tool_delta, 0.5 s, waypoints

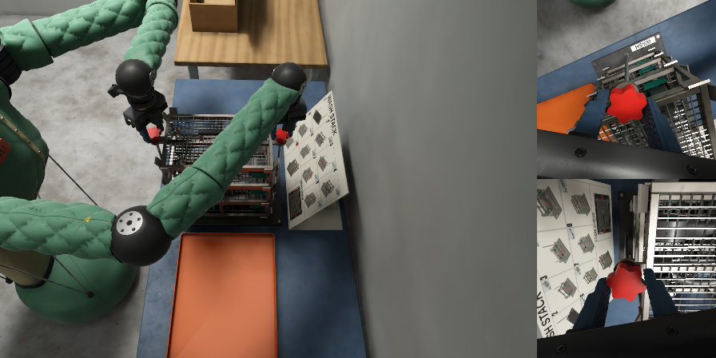R 85 865 700, 0 100 1, -97 0 -25, 41. L -285 866 689, 1 100 0, 56 0 83, 43. Base. Camera 1221, 5 85 53, 100 -5 0

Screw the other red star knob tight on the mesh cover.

R501499498500500501519 L501499498500500501516 B500500500
